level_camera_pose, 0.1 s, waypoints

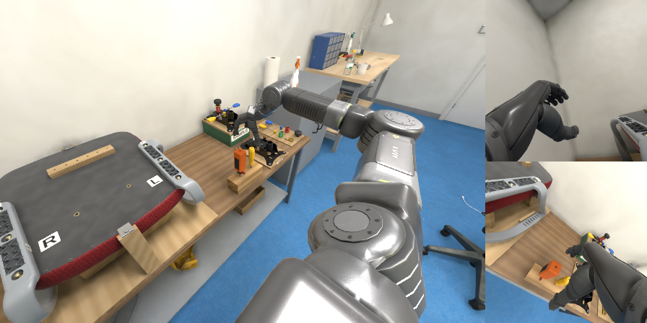R 17 410 626, 0 100 0, -75 0 66, 96, tips 15 -13 123, 23 106 124, 6 106 125, -10 40 66, -21 39 59. L -524 371 12, -66 29 70, 38 93 -3, 60, tips 15 -9 124, 21 -84 125, 4 -84 125, -13 -85 121, -28 -87 109. Base. Head -48 40. Camera 724, 0 65 76, 100 0 0
R504602406500600500425500566096t500500500i500500500m500500500r500500500l500500500 L369593253434529570538593497060t500500500i500500500m500500500r500500500l500500500 B500500500 E500500

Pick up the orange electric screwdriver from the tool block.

R502607409500600500425500566091t500508501i500489501m500492500 L369593253433529569538593498060t501499500m500499499
